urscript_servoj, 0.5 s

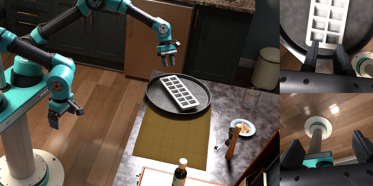R joints -11 23 94 -21 70 20, 600 -270 227, -1 0 -100, 0 -100 0, 94. L joints 15 39 67 13 50 -65, 753 459 120, 45 -37 -82, -63 -78 0, 31. Camera 1289 -1102 1230, -31 71 -63, 89 46 7
servoj([-0.1953, 0.3987, 1.6360, -0.3638, 1.2135, 0.3458]) # right
rq_move(1) # right
servoj([0.2582, 0.6796, 1.1608, 0.2317, 0.8760, -1.1333]) # left
rq_move(172) # left

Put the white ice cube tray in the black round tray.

servoj([0.2982, 0.5727, 1.2002, 0.2421, 0.9504, -1.1672]) # left
rq_move(1) # left
